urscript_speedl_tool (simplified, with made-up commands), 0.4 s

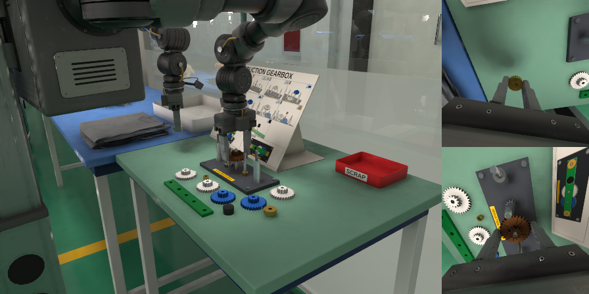R 28 353 938, 0 100 0, 85 0 53, 62. L -161 326 1146, 0 100 0, 14 0 -99, 28. Base. Camera 1220, -2 33 94, 100 5 0

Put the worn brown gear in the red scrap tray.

right: speedl(in_tool([-0.095, 0.070, -0.131, 0.01, 0.00, 0.06]), a=5)
right: rq_move(134)
left: speedl(in_tool([0.000, 0.000, 0.000, 0.00, 0.00, 0.00]), a=5)
left: rq_move(255)
set_base([0.000, 0.000, 0.000])
